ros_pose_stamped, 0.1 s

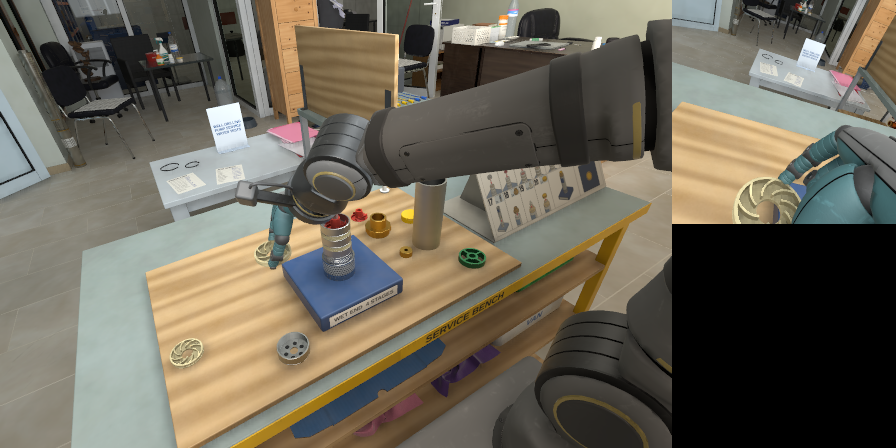R 405 195 974, 14 40 -91, 94 -33 0, 30, tips 13 10 105, 13 68 105, 6 38 53. Base. Camera 7 295 1273, 74 -37 -56, -49 -87 -7
pose: {position: {x: 0.4046, y: 0.1954, z: 0.9742}, orientation: {x: -0.797, y: -0.564, z: -0.176, w: 0.125}}
gripper: {position: 0.0302}
thumb: {thumb_x: 0.0129, thumb_y: 0.0102, thumb_z: 0.1046}
index: {index_x: 0.0125, index_y: 0.0684, index_z: 0.1055}
middle: {middle_x: 0.0055, middle_y: 0.0376, middle_z: 0.0528}
base: {forward: 0.0000, left: 0.0000, turn_left: 0.000}

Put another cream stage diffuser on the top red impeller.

pose: {position: {x: 0.4267, y: 0.1418, z: 1.0101}, orientation: {x: -0.796, y: -0.566, z: -0.176, w: 0.124}}
gripper: {position: 0.0147}
thumb: {thumb_x: 0.0131, thumb_y: 0.0197, thumb_z: 0.1036}
index: {index_x: 0.0132, index_y: 0.0591, index_z: 0.1046}
middle: {middle_x: 0.0056, middle_y: 0.0376, middle_z: 0.0527}
base: {forward: 0.0000, left: 0.0001, turn_left: 0.000}
